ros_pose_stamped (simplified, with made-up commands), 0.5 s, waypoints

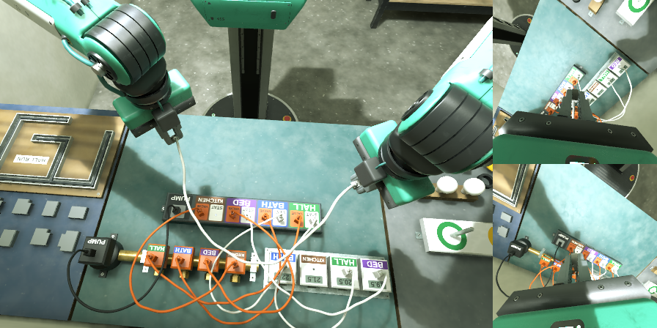R 584 -111 294, -2 2 -100, -63 78 3, 12. L 658 233 293, -12 -6 -99, 90 42 -14, 12. Base. Camera 858 50 747, -44 -3 -90, -7 100 0
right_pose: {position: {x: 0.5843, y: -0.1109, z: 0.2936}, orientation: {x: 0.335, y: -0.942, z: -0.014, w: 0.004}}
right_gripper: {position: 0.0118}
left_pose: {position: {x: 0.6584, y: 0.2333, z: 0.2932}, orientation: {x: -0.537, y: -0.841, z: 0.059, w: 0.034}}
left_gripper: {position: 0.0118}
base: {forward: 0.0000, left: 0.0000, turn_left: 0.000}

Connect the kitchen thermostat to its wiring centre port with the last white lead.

right_pose: {position: {x: 0.6469, y: -0.0569, z: 0.2811}, orientation: {x: 0.286, y: -0.940, z: -0.055, w: -0.178}}
right_gripper: {position: 0.0000}
left_pose: {position: {x: 0.7488, y: 0.2117, z: 0.2890}, orientation: {x: -0.534, y: -0.823, z: 0.128, w: -0.147}}
left_gripper: {position: 0.0000}
base: {forward: 0.0001, left: -0.0001, turn_left: 0.000}
